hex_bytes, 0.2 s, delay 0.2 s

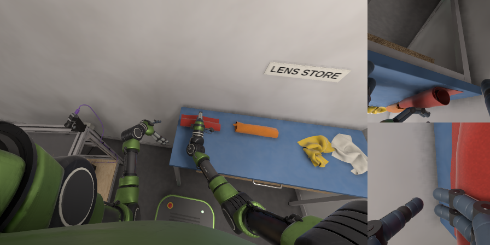R 100 796 521, 15 42 89, -7 91 -42, 12, tips 0 -15 145, 12 14 146, -12 14 146. L -130 832 436, 61 77 20, -31 0 95, 126, tips 0 75 145, 12 -74 147, -12 -74 147. Base. Camera 1710, 0 86 51, 100 0 0

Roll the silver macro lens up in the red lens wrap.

8017C387A800800800E42800800800800800800800800800800800800800800800000800800800800800800800800800800800800
